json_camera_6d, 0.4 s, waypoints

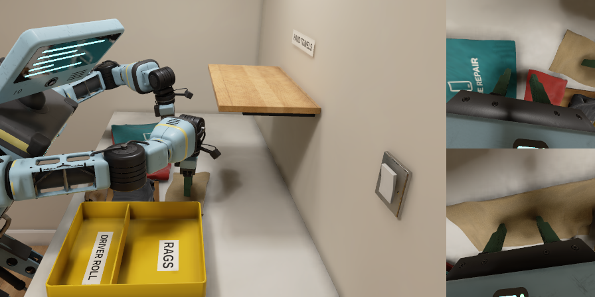R -113 124 1306, -7 91 40, -1 40 -91, 63. L -187 -54 1477, 11 90 42, 10 41 -91, 40. Base. Camera 661, 5 -92 -40
{"right": {"position": [-0.113, 0.124, 1.306], "rotation": [0.998, 0.068, 0.018, -0.011, 0.404, -0.915], "gripper": 0.063}, "left": {"position": [-0.187, -0.054, 1.477], "rotation": [0.988, -0.146, 0.048, 0.105, 0.412, -0.905], "gripper": 0.040}, "base": [0.000, 0.000, 0.000]}

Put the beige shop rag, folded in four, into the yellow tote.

{"right": {"position": [-0.113, 0.130, 1.307], "rotation": [0.998, 0.062, 0.026, -0.002, 0.405, -0.914], "gripper": 0.063}, "left": {"position": [-0.187, -0.054, 1.477], "rotation": [0.990, -0.133, 0.054, 0.105, 0.410, -0.906], "gripper": 0.040}, "base": [0.000, 0.000, 0.000]}
